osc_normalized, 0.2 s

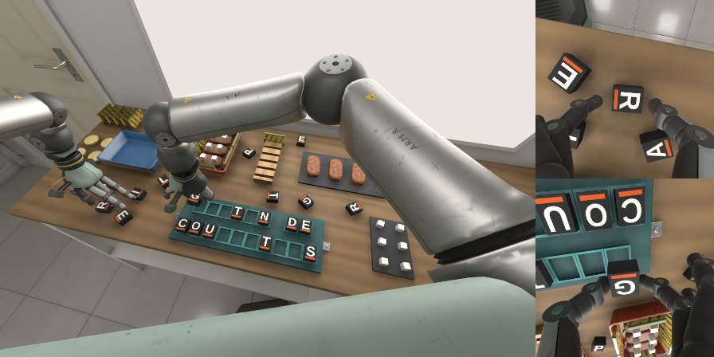R 487 165 87, 16 12 -98, 34 92 17, 29, tips 0 -25 145, 23 77 145, 0 22 146, -23 78 145. L 533 476 43, -25 2 -97, 24 97 -4, 53, tips 0 37 145, 23 -102 129, 0 -34 147, -23 -100 132. Base. Camera 128 -7 640, 58 -8 -81, -13 -99 0

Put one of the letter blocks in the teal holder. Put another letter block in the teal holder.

[0.008, -0.002, -0.099, 0.000, 0.000, 0.000, 0.78, 0.000, 0.000, 0.000, 0.000, 0.000, 0.000, 0.000, 0.000, 0.000, 0.000, 0.000, 0.000, 0.002, 0.011, -0.066, 0.000, 0.000, 0.000, 0.31, 0.000, 0.000, -0.003, 0.000, 0.000, 0.000, 0.000, -0.021, 0.000, 0.000, 0.000, 0.000, 0.000, 0.000, 0.000]
